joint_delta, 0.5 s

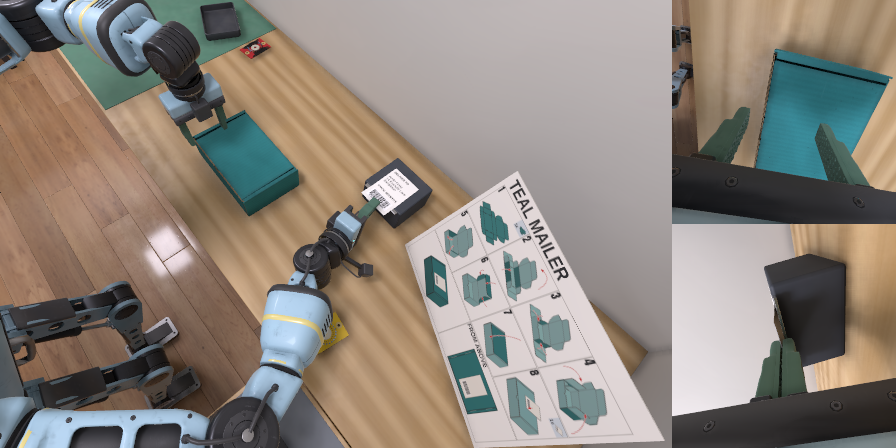R joints 90 40 -81 79 -32 -26 18, 758 -229 80, 96 23 -13, -13 0 -99, 0. L joints 120 27 -86 90 89 -94 -26, 547 119 134, 1 1 -100, 100 1 1, 70. Torso joints 369. Base. Camera 428 -472 769, 30 33 -89, 80 -60 5

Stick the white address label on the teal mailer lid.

R578524438543644483424499 L501494502482502498488484
